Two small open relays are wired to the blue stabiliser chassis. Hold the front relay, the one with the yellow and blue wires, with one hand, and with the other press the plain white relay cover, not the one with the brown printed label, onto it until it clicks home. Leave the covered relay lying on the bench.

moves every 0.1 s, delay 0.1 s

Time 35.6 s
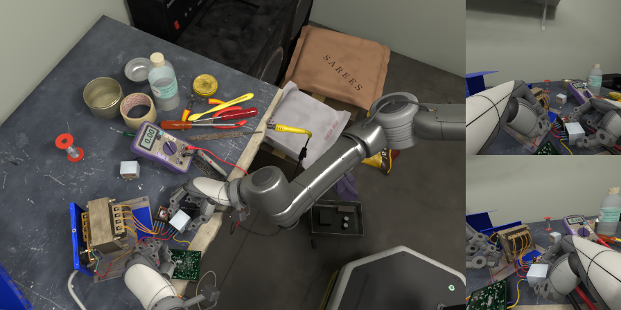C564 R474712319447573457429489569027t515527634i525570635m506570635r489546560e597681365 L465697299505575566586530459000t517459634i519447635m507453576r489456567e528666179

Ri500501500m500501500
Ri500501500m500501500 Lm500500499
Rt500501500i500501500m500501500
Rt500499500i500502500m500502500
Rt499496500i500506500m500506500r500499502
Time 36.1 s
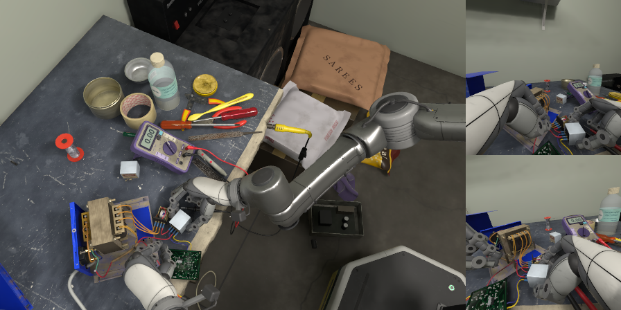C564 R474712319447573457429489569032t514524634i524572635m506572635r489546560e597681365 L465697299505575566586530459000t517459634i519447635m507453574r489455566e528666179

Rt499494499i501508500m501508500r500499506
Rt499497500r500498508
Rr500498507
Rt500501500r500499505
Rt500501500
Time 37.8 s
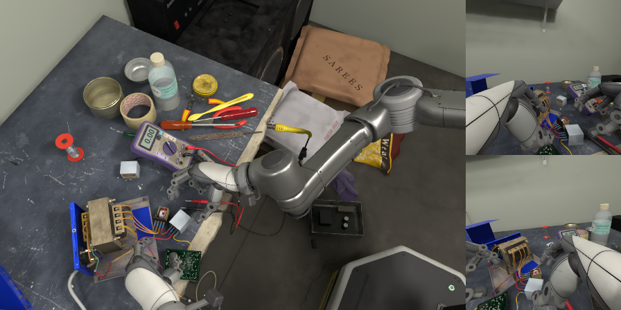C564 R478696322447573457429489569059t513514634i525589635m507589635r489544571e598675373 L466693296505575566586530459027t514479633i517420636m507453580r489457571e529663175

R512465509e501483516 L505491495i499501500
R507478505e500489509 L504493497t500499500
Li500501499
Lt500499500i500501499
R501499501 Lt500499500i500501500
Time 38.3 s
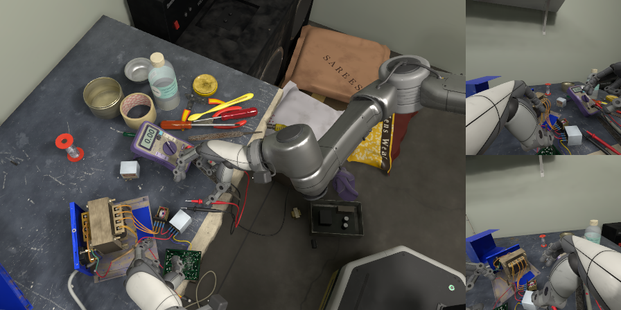C564 R483682326447573457429489569059t512513634i525589635m507589635r489544571e599669380 L468690294505575566586531459026t514479634i516420636m507453580r489457572e529660172

hold
Lt500499500i500501500
hold
hold
hold
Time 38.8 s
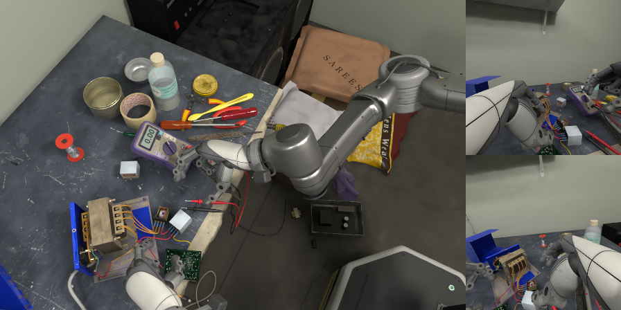C564 R483681326447573457429489569059t512513634i525589635m507589635r489544571e599668381 L468690294505575566586530459025t514478634i516421635m507453580r489457572e529660172

hold
hold
hold
hold
hold
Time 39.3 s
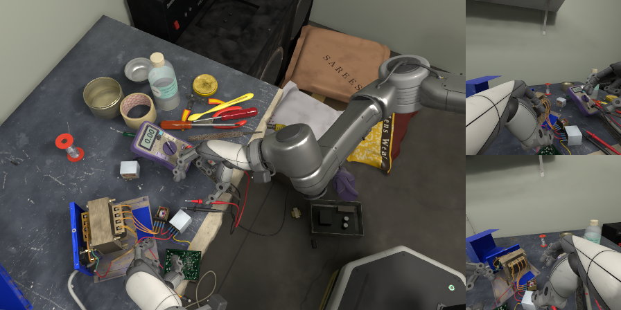C564 R483682326447573457429489569059t512513634i525589635m507589635r489544571e599668381 L468690294505575566586530459025t514478634i516421635m507453580r489457572e529660172

done
